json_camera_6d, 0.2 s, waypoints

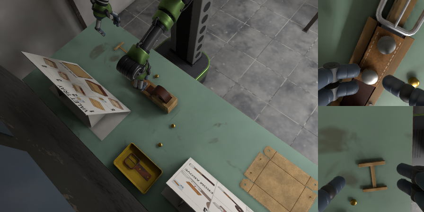R -250 -394 1020, 7 37 93, 69 -69 22, 69, tips 0 -43 145, 12 42 146, -12 42 146. L -71 -112 982, 5 41 91, 38 -85 36, 27, tips 0 22 129, 12 -21 131, -12 -22 131. Base. Camera 903, -6 -38 -92
{"right": {"position": [-0.250, -0.394, 1.020], "rotation": [-0.724, -0.620, 0.303, 0.686, -0.694, 0.221], "gripper": 0.069, "thumb": [0.000, -0.043, 0.145], "index": [0.012, 0.042, 0.146], "middle": [-0.012, 0.042, 0.146]}, "left": {"position": [-0.071, -0.112, 0.982], "rotation": [-0.922, -0.330, 0.202, 0.383, -0.851, 0.360], "gripper": 0.027, "thumb": [0.000, 0.022, 0.129], "index": [0.012, -0.021, 0.131], "middle": [-0.012, -0.022, 0.131]}, "base": [0.000, 0.000, 0.000]}

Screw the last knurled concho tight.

{"right": {"position": [-0.249, -0.394, 1.021], "rotation": [-0.724, -0.620, 0.303, 0.686, -0.694, 0.221], "gripper": 0.069, "thumb": [0.000, -0.044, 0.145], "index": [0.012, 0.043, 0.146], "middle": [-0.012, 0.042, 0.146]}, "left": {"position": [-0.071, -0.112, 0.982], "rotation": [-0.952, 0.300, -0.063, -0.299, -0.867, 0.399], "gripper": 0.027, "thumb": [0.000, 0.022, 0.129], "index": [0.012, -0.022, 0.131], "middle": [-0.012, -0.022, 0.131]}, "base": [0.000, 0.000, 0.000]}
